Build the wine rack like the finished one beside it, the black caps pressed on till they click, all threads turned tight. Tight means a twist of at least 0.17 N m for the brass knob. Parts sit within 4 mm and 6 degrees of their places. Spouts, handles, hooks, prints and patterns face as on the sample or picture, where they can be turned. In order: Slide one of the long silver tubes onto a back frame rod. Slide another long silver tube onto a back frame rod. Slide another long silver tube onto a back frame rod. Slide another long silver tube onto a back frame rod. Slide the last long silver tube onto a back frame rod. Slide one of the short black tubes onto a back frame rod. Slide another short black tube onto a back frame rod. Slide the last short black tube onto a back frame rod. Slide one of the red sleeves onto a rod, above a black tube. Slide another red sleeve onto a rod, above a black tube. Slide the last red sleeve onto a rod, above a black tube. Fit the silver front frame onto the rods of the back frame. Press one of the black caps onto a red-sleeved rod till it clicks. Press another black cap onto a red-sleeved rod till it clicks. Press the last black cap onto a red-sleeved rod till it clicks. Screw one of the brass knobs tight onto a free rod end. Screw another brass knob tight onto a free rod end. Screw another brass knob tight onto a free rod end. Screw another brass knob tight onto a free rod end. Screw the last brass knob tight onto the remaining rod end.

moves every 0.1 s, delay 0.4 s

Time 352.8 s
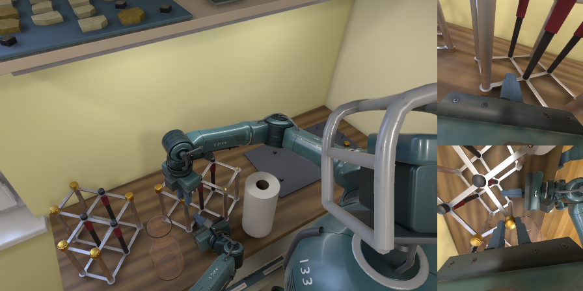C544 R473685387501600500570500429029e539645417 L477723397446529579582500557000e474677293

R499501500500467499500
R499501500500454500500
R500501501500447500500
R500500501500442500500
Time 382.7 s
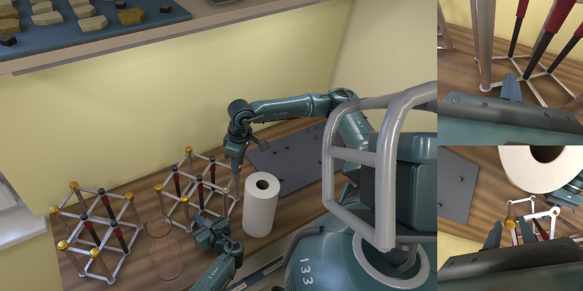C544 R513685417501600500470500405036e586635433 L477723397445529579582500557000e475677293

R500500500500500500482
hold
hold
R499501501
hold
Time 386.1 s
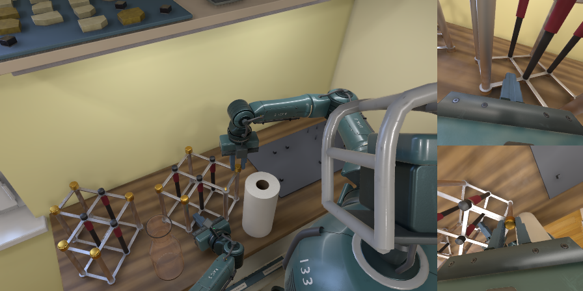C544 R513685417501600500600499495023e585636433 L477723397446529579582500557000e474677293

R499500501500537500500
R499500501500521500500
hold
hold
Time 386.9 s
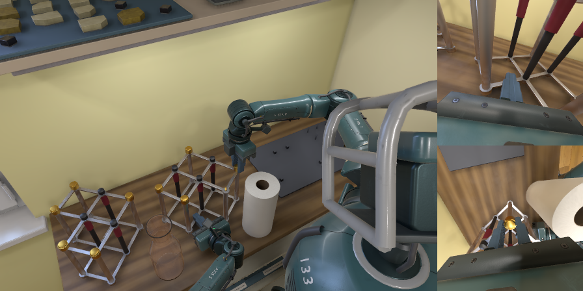C544 R514685417501600500552499415023e585636433 L477723397445529579582500557000e475677293

hold
R500501500500491500500
R500501500500475500500
R499501501500460500500
R499501501500450500500
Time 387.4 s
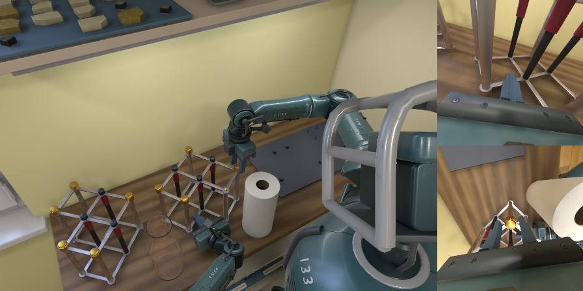C544 R513685417501600500552500415036e585636433 L477723397445529579582500557000e475677293

R499501501500444500500
R500501500500441500500e499498500
R500501501500441500500
R499500501500441500500
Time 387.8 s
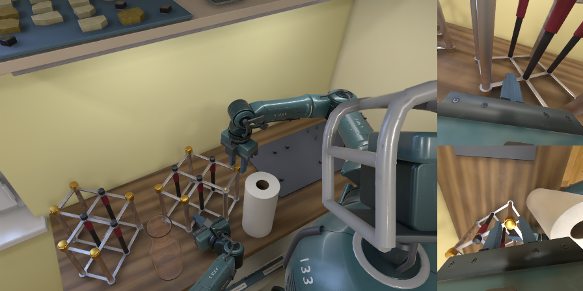C544 R513685417501600500581500442036e585636433 L477723397445529579582500557000e475677293

R499500501500442500500
R499501500501442500500
R500501500501441500500e499496500
R500501501500441500500
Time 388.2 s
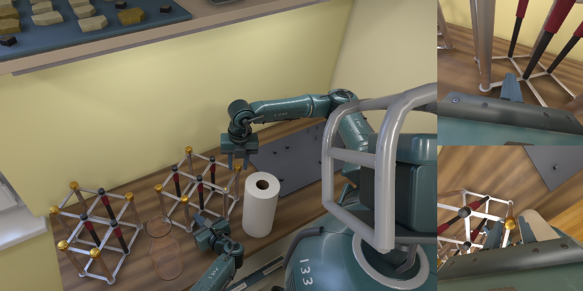C544 R514685417501600500599499511036e586636433 L477723397446529579582500557000e474677293

R499500501500441500500
R499501501500441500500
R499501500500442500500
R500501501500442500500
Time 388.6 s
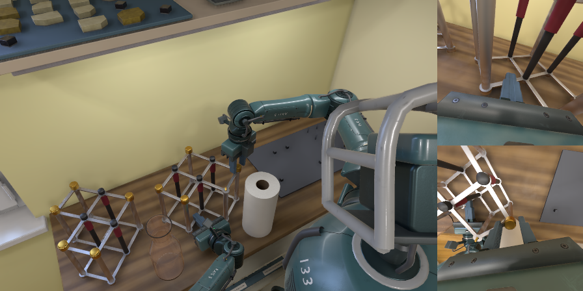C544 R513685417501600500559500581036e585635433 L477723397446529579582500557000e474677293

R500501501500441500500
R499501501501441500500
R499501500501445500500e499498500
R499500500500452500500
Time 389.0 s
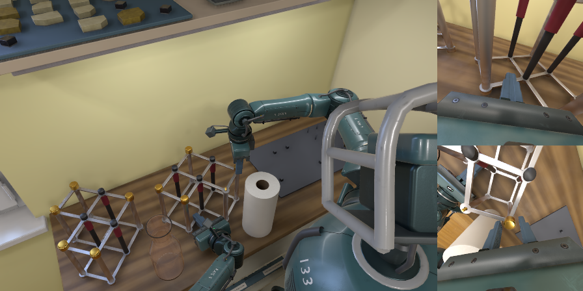C544 R513685417501600500470501595036e585635433 L477723397446529579582500557000e474677293

R500500501500466500500
R500501501500483500500
hold
hold
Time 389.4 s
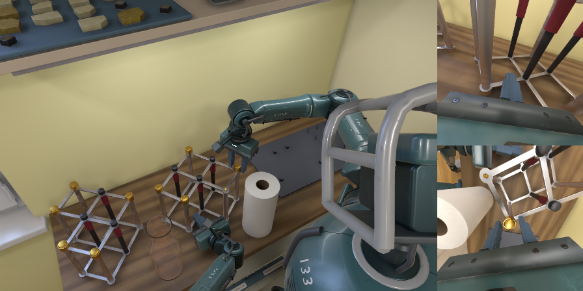C544 R513685417501600500411500545036e585635433 L477723397445529579582500557000e474677293

R499501501500500499480
hold
hold
R499500500
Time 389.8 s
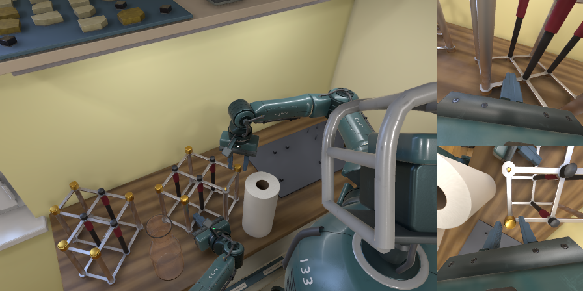C544 R514685417500600500403500523036e586635433 L477723397446529579582500557000e474677293

hold
hold
R499500500500503501500
R499500500500516501490
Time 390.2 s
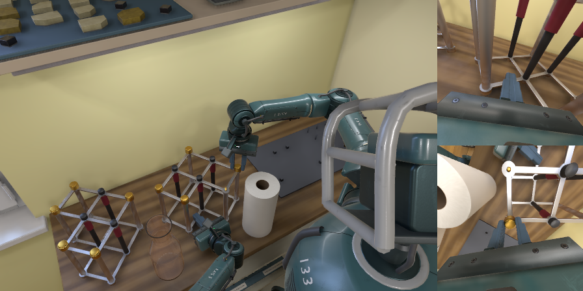C544 R514685417501600500403501523023e585635433 L477723397446529579582500557000e474677293

R499500500499532500500
R499500500499546500500
R498500500500553501500e499497500
R498500500500558500500
R498500501500558501500
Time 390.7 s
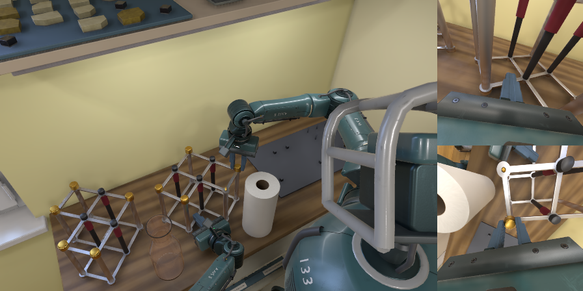C544 R514685417501600500410501544022e585635433 L477723397446529579582500557000e474677293

R498500501500558501500
R498500501500559501500
R498500501500559501500
R498500501500559501500
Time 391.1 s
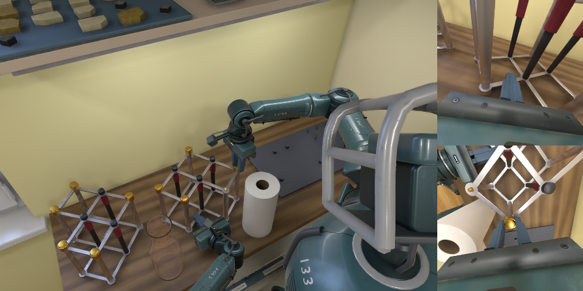C544 R514685417501600500468500595022e585635433 L477723397446529579582500557000e474677293

R498500502500559501500e500498500
R498500502500559501500
R498500502500559501500
R498500502500558501500
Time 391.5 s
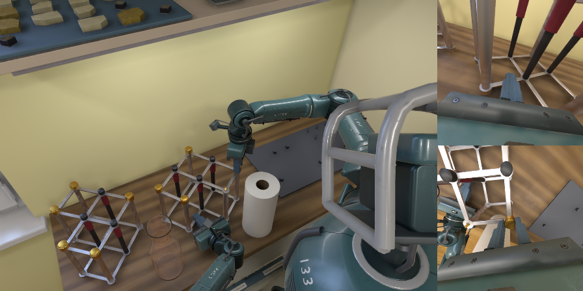C544 R514685417501600500549499587022e585636433 L477723397446529579582500557000e474677293

R498500502500551501500
R499500502500542501500
R499500503500525500500
R499500502500511500500
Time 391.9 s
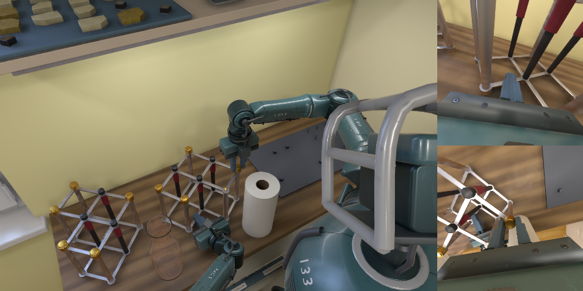C544 R514685417501600500597499523022e585636433 L477723397446529579582500557000e474677293

hold
R499500502
R499500502500502500500
R499500502500508500500e500497500
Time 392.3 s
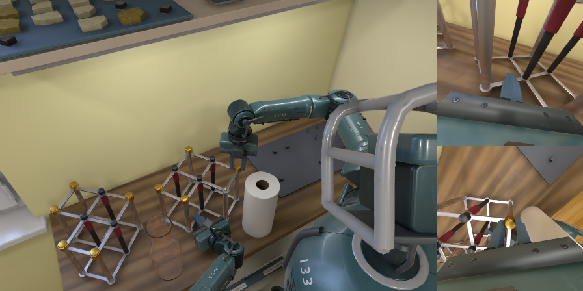C544 R513685417501600500599499485023e585636433 L477723397446529579582500557000e474677293

R499500502500513500500
R499500502500511500500
hold
hold
R499500501500502500516
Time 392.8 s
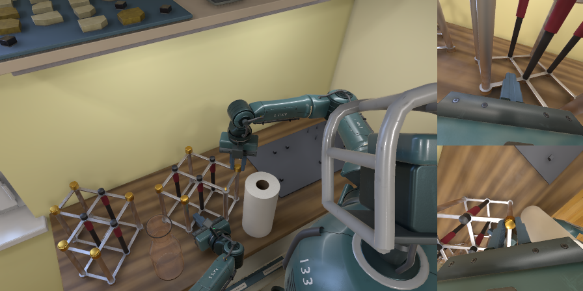C544 R513685417501600500598499479023e585635433 L477723397445529578582500557000e475677293

hold
hold
hold
hold
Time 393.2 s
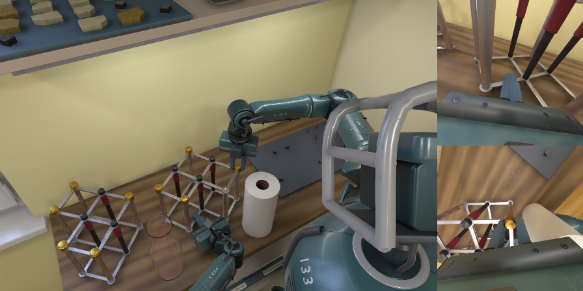C544 R513685417501600500596499473023e585636433 L477723397445529579582500557000e475677293

hold
R500499501
R501487501500499500500
R504475504500496500500
R520479514500485500500
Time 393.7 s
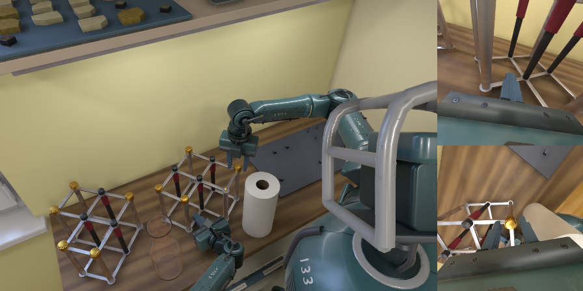C544 R513685417501600500596499471039e585635433 L477723397445529579582500557000e475677293

R538493525500474500500
R548506531501468500500
R548513531501466500500
R547517531501465499500
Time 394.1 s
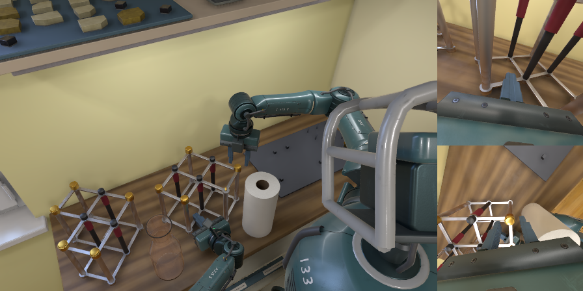C544 R517677419501600500598499480039e589633433 L477723397446529579582500557000e475677293

R547518531500465499500
R548518531500466500500
R548518531501466500500
R548518531501466500500e536493480
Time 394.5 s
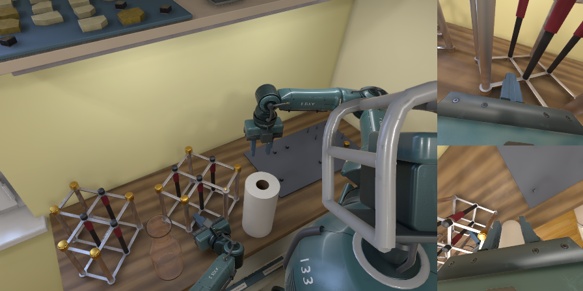C544 R537681431500600501596500527039e611631428 L477723397446529579582500557000e475677293

R547518530501465499500e531495480
R547518531500465500500e526495481
R548518531500465500500e521493483
R548518530500466499500e518495485
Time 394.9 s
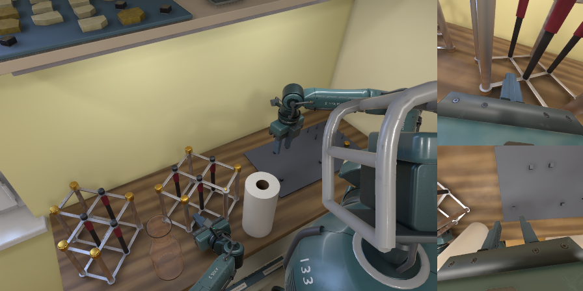C544 R555687441500600501577500564039e625628422 L477723397446529579582500557000e475677293

R547517530501466499500
R547518530501465500500
R548518530500465500500
R548518531500465499500
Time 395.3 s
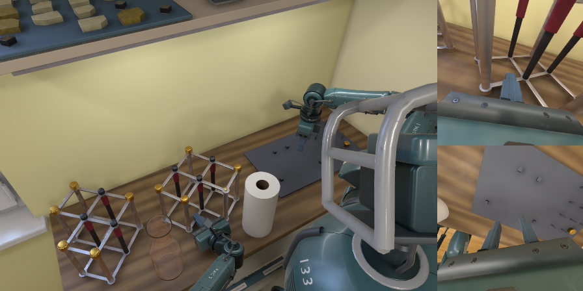C544 R578696454499600499532501595039e637625412 L477723397446529579582500557000e474677293

R548518531501465499500
R547518530501466499500e497506504
R547517530500466499500e495509505
R547518530500465499500
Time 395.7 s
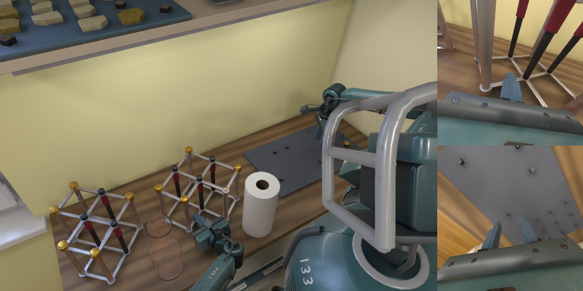C544 R598703466499600499483501599039e640624409 L477723397446529579582500557000e475677293

R546519529500466500500
R538517524500472500500
R527512518500480499500
R514506510500489499500
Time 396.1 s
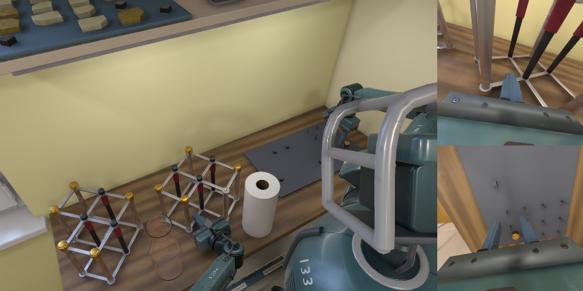C544 R619710477499600499439501580039e638627412 L477723397446529579582500557000e474677293

hold
R500501501
hold
R500502501
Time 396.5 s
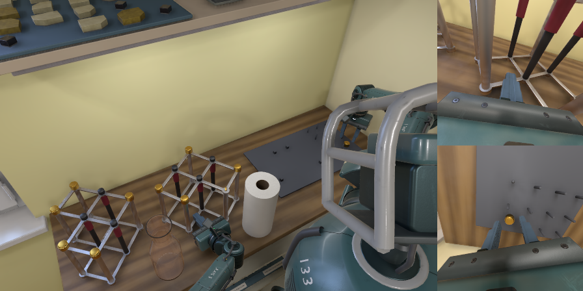C544 R631715484499600498419501558039e632630417 L477723397446529579582500557000e474677293

R501506501
R502511502
R501517502501500499500
R500520501
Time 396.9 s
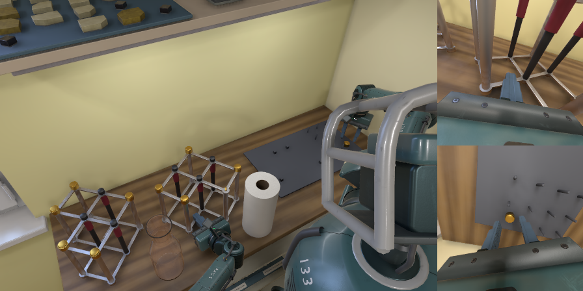C544 R631715484500600498418501558039e631630417 L477723397446529579582500557000e474677293

R500517500
R500512501
R500506501
hold
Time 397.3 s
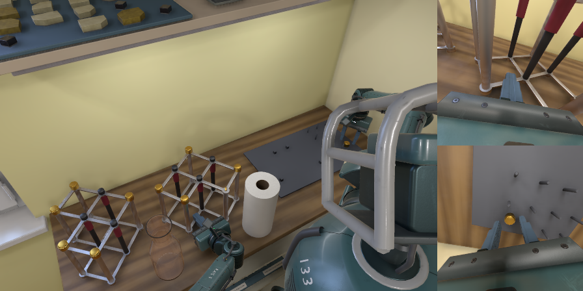C544 R632721485500600499418501558039e628631420 L477723397446529579582500557000e474677293

hold
hold
hold
R499501500
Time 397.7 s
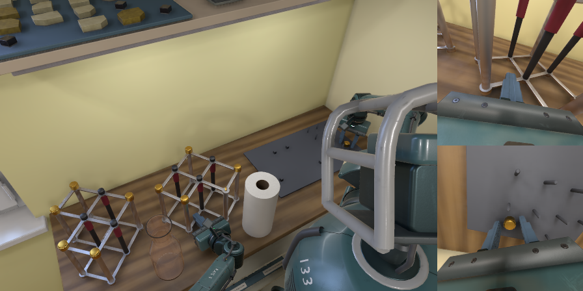C544 R632724485500600499418501558039e626632421 L477723397446529579582500557000e474677293

hold
R499501500
hold
hold
hold
R500501500500500500478
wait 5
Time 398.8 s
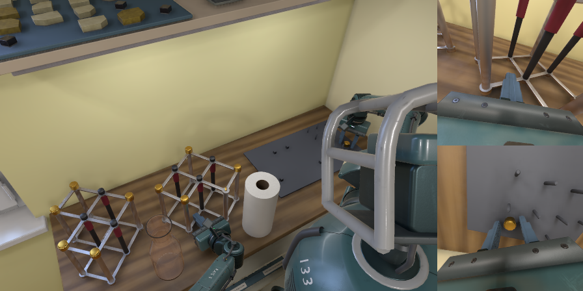C544 R632725485500600499418501558035e627632421 L477723397446529579582500557000e474677293

R499500501500500500492
hold
hold
R500501500
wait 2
R499487500
R496473497499499500500
R486465490500493500500
R474465481500486500500e530491477
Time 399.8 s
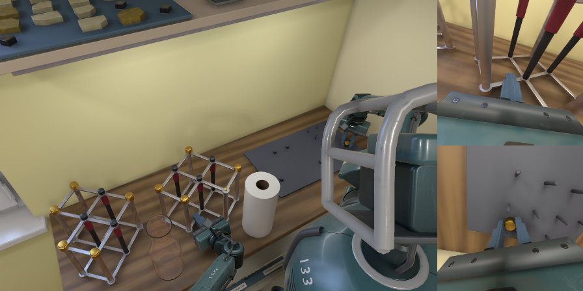C544 R632725485500600499418500558023e627632421 L477723397446529579582500557000e474677293

R464469475500481500500
R459475471500479500500
R456480469500477500500
R456481468499477500500
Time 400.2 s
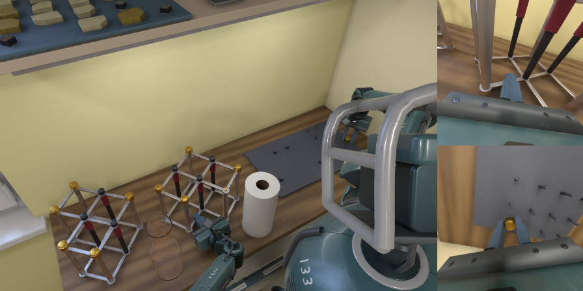C544 R628714482500600499415501552023e636628413 L477723397446529579582500557000e474677293

R455481468499477500500
R456481468499477500500e503501497
R455481468499477501500
R456481468499477501500
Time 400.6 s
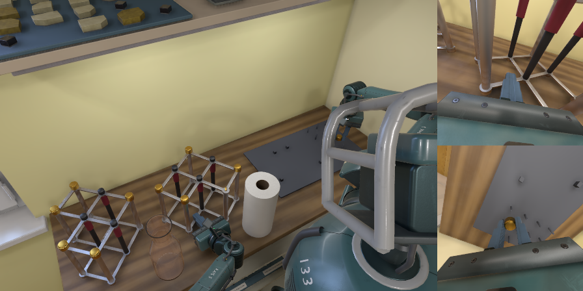C544 R611703470501600500403501524023e642625407 L477723397445529579582500557000e474677293

R455481467499477500500
R456481468500477500500
R455481468500477500500
R456481469499477500500
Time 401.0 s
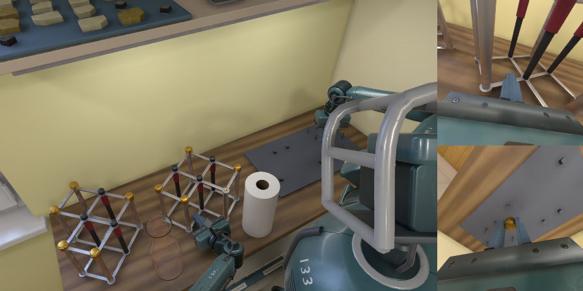C544 R592695458500600500400500491023e643625406 L477723397445529578582500557000e474677293

R455481469499477500500
R455481468499477501500
R456481467499478501500
R456481468499478500500
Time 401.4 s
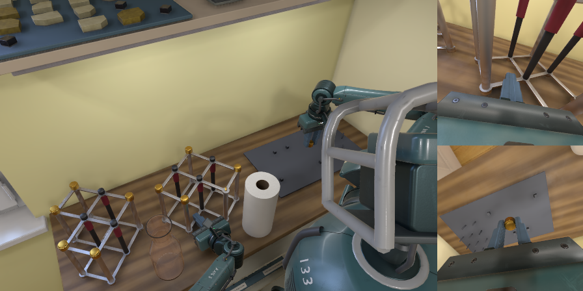C544 R574687445501600500409501459023e638625411 L477723397445529579582500557000e474677293

R455481468500477500500
R456481468500477500500
R456481468500477500500
R456482468499477500500e447501517 Le500501499
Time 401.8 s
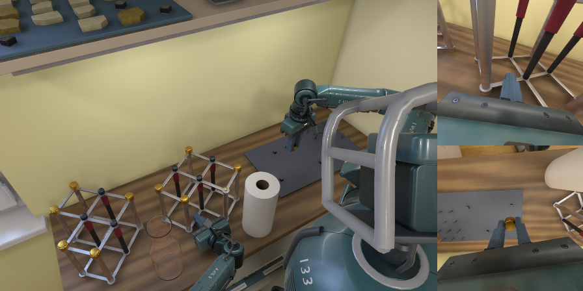C544 R556679432500600500427500432023e626628421 L477723397445529579582500557000e474677293

R455487468499477500500
R455492467500476500500
R454497466499476500500
R454501467499476501500
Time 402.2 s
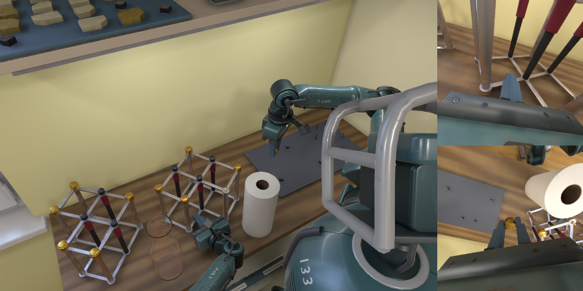C544 R537671419501600500454500411023e606630430 L477723397445529579582500557000e474677293

R457512469500478501500
R463524473500481500500
R474529481500487500500
R485526490500492501500
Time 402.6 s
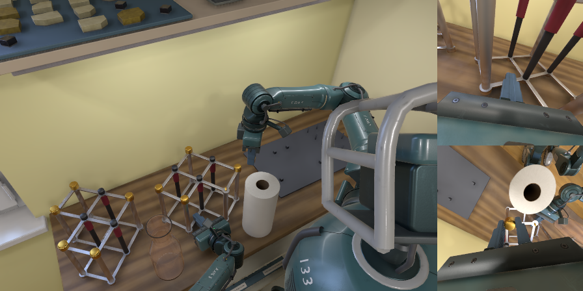C544 R518667406501600499486499401023e581631433 L477723397445529579582500557000e474677293

R494516497
R498506500499499500500
hold
hold
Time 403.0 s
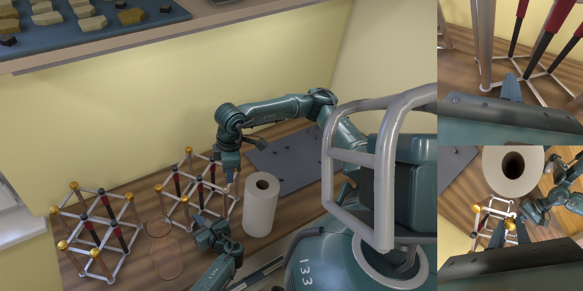C544 R504676396501600500511499401023e568635431 L477723397445529579582500557000e474677293

hold
hold
hold
R500500501
